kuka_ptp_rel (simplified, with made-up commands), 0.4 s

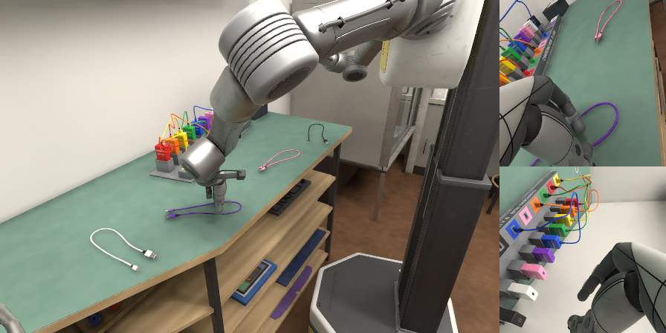R joints 20 42 -18 121 37 -60 -47, 674 -276 1076, 73 -22 -65, 29 96 0, 11, tips 15 31 134, 16 70 136, 7 47 80, -11 43 71. L joints 54 74 -95 108 104 -17 -47, 503 330 847, 0 0 -100, -34 94 0, 6, tips 17 -35 122, 19 -67 124, 7 -47 81, -11 -44 72. Torso joints 849. Base. Camera 151 986 1373, 32 -82 -48, -94 -34 -4

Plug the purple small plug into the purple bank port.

R: GRIP(11.0)
L: PTP_REL {A1 -2.63, A2 -2.17, A3 1.85, A4 -2.92, A5 1.69, A6 -0.54, A7 -3.70}
L: GRIP(5.5)
